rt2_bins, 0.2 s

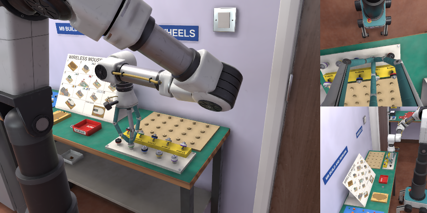R 331 -29 47, 0 0 -100, 57 82 0, 0, tips 0 -6 198, 5 3 198, -6 2 198. Camera -268 -622 545, 73 55 -40, 58 -81 -5

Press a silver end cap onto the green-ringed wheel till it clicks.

0 128 128 131 128 128 128 172 128 128 128 128 128 128 128 128 128
